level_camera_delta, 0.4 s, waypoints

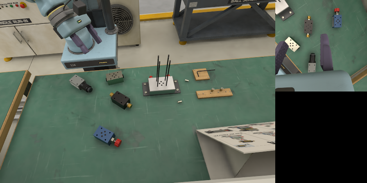R -175 323 379, 49 78 -40, -33 -27 -91, 66. Base. Camera 654, -5 83 56, 100 5 0

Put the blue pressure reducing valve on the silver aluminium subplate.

R483610402512507495500
